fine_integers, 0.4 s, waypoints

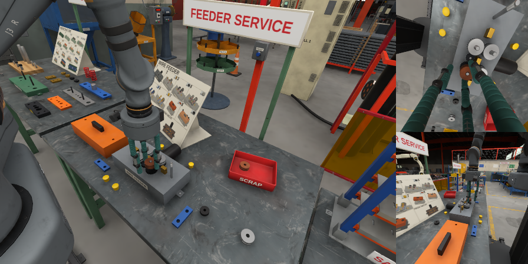R 394 112 922, 1 0 -100, 39 92 0, 47. Base. Camera 178 -286 1385, 60 53 -60, 70 -71 7
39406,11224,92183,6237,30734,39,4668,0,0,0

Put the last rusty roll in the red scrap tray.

41355,9626,96880,7366,30484,13,3565,3,-8,-1
